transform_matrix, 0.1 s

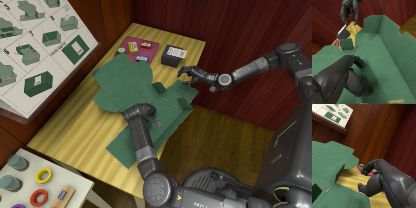R 542 -268 100, 66 25 -71, 75 -13 64, 32, tips 15 26 123, 23 72 125, 6 73 125, -10 40 65, -21 39 59. L 568 8 17, 4 0 -100, -15 99 -1, 68, tips 15 -4 124, 23 -88 125, 6 -86 125, -10 -41 65, -21 -39 59. Base. Camera 276 413 852, 31 -50 -81, -82 -57 4
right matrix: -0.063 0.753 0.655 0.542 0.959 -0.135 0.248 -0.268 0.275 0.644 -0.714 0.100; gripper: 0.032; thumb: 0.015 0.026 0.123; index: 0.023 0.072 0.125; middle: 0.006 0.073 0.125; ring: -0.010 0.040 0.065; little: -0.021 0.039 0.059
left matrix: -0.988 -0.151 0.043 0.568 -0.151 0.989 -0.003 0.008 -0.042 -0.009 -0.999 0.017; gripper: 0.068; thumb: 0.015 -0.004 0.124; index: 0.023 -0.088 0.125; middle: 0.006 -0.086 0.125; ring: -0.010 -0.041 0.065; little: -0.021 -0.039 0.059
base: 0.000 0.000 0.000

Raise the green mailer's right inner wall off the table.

right matrix: -0.198 0.733 0.651 0.510 0.967 0.038 0.252 -0.270 0.160 0.680 -0.716 0.086; gripper: 0.039; thumb: 0.015 0.019 0.124; index: 0.023 0.073 0.125; middle: 0.006 0.075 0.125; ring: -0.009 0.040 0.066; little: -0.021 0.039 0.060
left matrix: -0.988 -0.148 0.038 0.565 -0.149 0.989 -0.011 0.010 -0.036 -0.017 -0.999 0.002; gripper: 0.053; thumb: 0.015 -0.008 0.124; index: 0.024 -0.086 0.125; little: -0.021 -0.039 0.058
